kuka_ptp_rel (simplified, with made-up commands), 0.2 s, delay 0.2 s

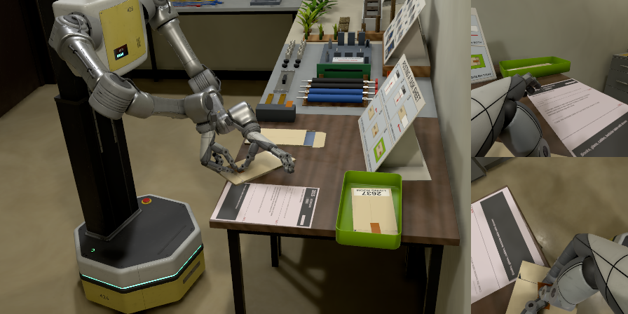R joints 68 48 -101 117 44 -72 -124, 603 -159 31, 68 30 -67, -39 -63 -67, 0, tips 17 39 134, 18 53 135, 7 48 70, -11 46 62. L joints 35 0 -43 71 3 -37 69, 710 -150 27, 14 -61 -78, -98 1 -18, 104, tips 6 40 114, 25 -142 112, 6 -143 112, -11 -143 108. Torso joints 711. Base. Camera 1435 -1561 1000, -44 75 -49, 88 46 -7

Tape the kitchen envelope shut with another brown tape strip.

R: SET_thumb({thumb_x -0.1, thumb_y -1.3, thumb_z 0.1})
R: SET_index({index_x -0.1, index_y 1.2, index_z 0.1})
